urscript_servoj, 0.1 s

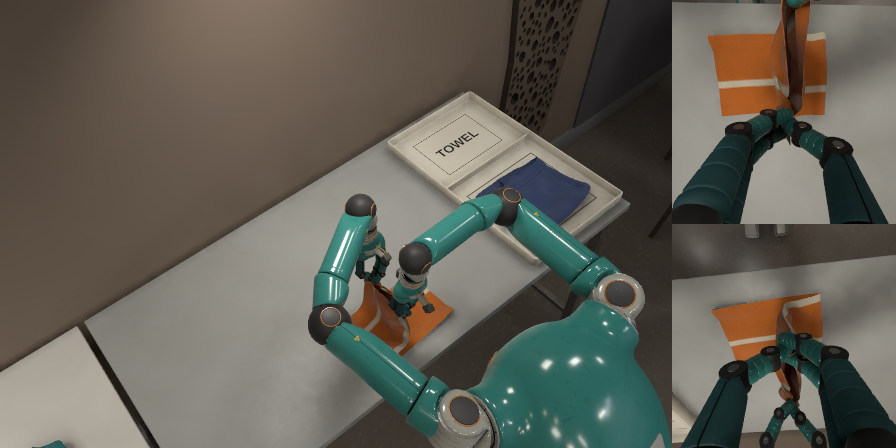R joints 125 26 -65 96 94 -100 8, 411 95 969, 11 0 -99, 0 100 0, 0, tips 0 0 143, 12 2 145, -12 4 147. L joints 121 48 -75 76 -71 102 147, 540 97 964, -18 0 -98, 0 100 0, 0, tips 0 6 145, 12 2 146, -12 -1 146. Torso joints 386. Base. Camera -257 657 2367, 55 -32 -77, -57 -82 -7
servoj([2.1734, 0.4585, -1.1393, 1.6815, 1.6491, -1.7434, 0.1388]) # right
rq_move(255) # right
set_thumb([0.000, 0.000, 0.143]) # right
set_index([0.012, 0.002, 0.145]) # right
set_middle([-0.012, 0.004, 0.147]) # right
servoj([2.1188, 0.8457, -1.3066, 1.3284, -1.2376, 1.7830, 2.5632]) # left
rq_move(255) # left
set_thumb([0.000, 0.006, 0.145]) # left
set_index([0.012, 0.002, 0.146]) # left
set_middle([-0.012, -0.001, 0.146]) # left
set_torso([0.386])
set_base([0.000, 0.000, 0.0000])

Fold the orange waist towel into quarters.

servoj([2.1580, 0.4790, -1.1358, 1.7076, 1.6453, -1.7355, 0.1412]) # right
set_thumb([0.000, 0.006, 0.140]) # right
set_index([0.012, -0.004, 0.143]) # right
set_middle([-0.012, -0.004, 0.143]) # right
servoj([2.1207, 0.8249, -1.3126, 1.3148, -1.2422, 1.7839, 2.5689]) # left
set_thumb([0.000, -0.020, 0.129]) # left
set_index([0.012, 0.020, 0.134]) # left
set_middle([-0.012, 0.020, 0.134]) # left
set_base([0.000, 0.000, 0.0001])
